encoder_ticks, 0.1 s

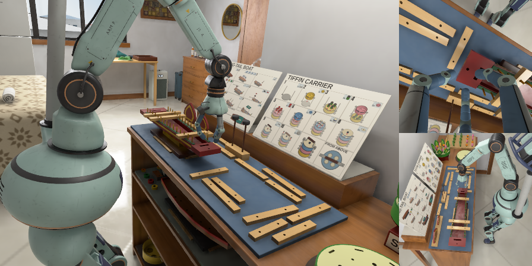R joints 11 16 119 2 38 -100, 394 -77 146, 0 0 -100, 6 100 0, 42, tips 0 -29 146, 25 15 146, -25 14 147. Torso joints 289. Base. Camera -144 -860 501, 49 80 -34, 86 -50 7
2173,2228,3407,2076,2476,915,42,0,-29,146,25,15,146,-25,14,147,289,0,0,2048

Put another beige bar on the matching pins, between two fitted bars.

2251,2252,3380,2083,2480,838,42,0,-29,147,25,15,146,-24,14,147,289,0,0,2048
